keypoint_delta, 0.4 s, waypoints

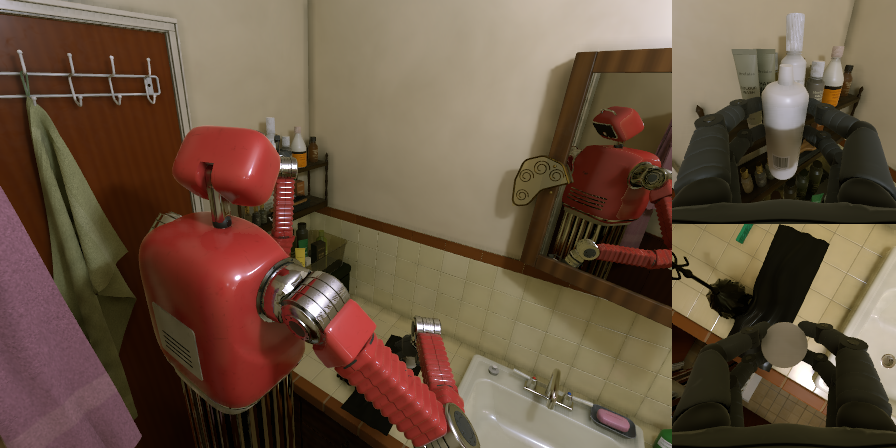R 270 850 859, 1 88 47, 100 4 -9, 28, tips 19 -21 145, 18 23 146, -18 24 146, -18 -23 146. L -232 271 1261, -32 5 95, 95 2 32, 42, tips 18 29 146, 18 -28 146, -18 -28 146, -18 29 146. Camera 1106, 1 39 92, 100 -2 0

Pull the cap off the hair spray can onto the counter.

R526575487529510484499507480t499528487i502457476m502455474r502544475 L459474522457516489490519488t500468487i500545477m500545477r500455477
